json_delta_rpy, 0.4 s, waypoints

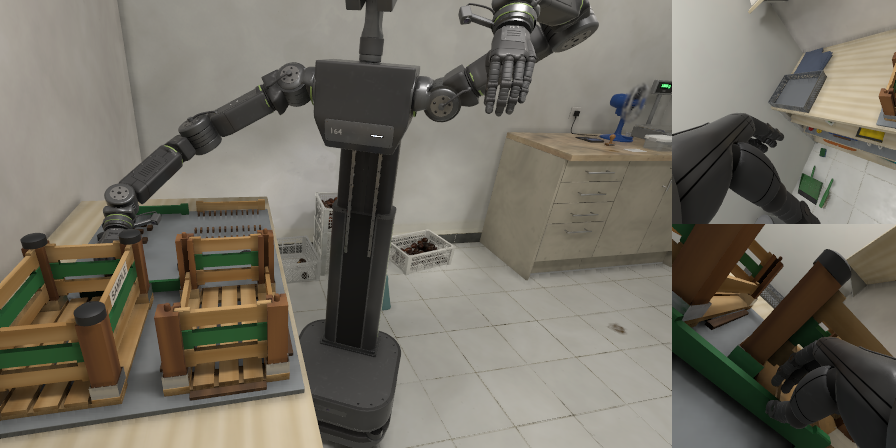R 595 -421 57, 33 19 -93, 81 45 38, 15, tips 12 25 105, 20 52 106, 5 53 106, -8 34 56, -18 33 50. L 491 287 500, 0 0 -100, -100 0 0, 81, tips 13 10 103, 18 -89 104, 3 -90 105, -11 -90 102, -24 -88 86. Base. Camera 1182 215 570, -88 -22 -42, -27 96 7

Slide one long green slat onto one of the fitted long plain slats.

{"right": {"position": {"x": 0.1, "y": -0.4, "z": -13.7}, "rotation": {"roll": -0.2, "pitch": 0.0, "yaw": -0.1}, "grip": 0.00, "thumb": {"thumb_x": 0.0, "thumb_y": 4.7, "thumb_z": 0.1}, "index": {"index_x": 0.1, "index_y": -6.7, "index_z": 0.1}, "middle": {"middle_x": 0.0, "middle_y": -8.6, "middle_z": 0.0}, "ring": {"ring_x": 0.0, "ring_y": -0.1, "ring_z": -0.6}, "little": {"little_x": 0.2, "little_y": 0.0, "little_z": -0.5}}, "left": {"position": {"x": 0.3, "y": 0.3, "z": -0.2}, "rotation": {"roll": -0.1, "pitch": 0.0, "yaw": 0.0}}, "base": {"forward": 0.1, "left": 0.1, "turn_left": 0.0}}
